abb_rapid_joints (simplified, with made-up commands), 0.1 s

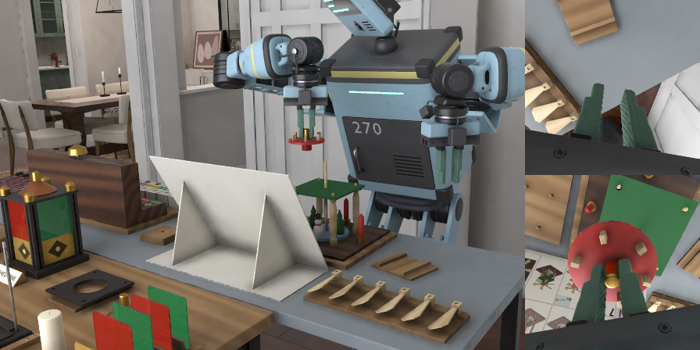R joints 126 24 -82 108 105 -99 56, 412 -63 294, 1 -1 -100, -50 87 -1, 15. L joints 144 61 -116 112 -76 86 -89, 451 330 232, 0 0 -100, -70 71 0, 20. Torso joints 437. Base. Camera 1658 788 551, -76 -61 -24, -62 78 -4
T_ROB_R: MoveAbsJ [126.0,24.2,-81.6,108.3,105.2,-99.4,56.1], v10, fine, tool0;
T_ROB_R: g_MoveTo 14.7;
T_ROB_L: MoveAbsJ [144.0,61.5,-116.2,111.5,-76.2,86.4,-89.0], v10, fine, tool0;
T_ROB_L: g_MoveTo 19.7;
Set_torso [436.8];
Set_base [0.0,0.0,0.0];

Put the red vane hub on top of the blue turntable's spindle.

T_ROB_R: MoveAbsJ [125.0,18.5,-82.1,107.9,104.0,-97.5,61.0], v300, fine, tool0;
T_ROB_R: g_MoveTo 0.0;
T_ROB_L: MoveAbsJ [144.0,61.4,-116.2,111.6,-76.2,86.3,-88.9], v10, fine, tool0;
Set_base [-0.1,-0.1,0.0];
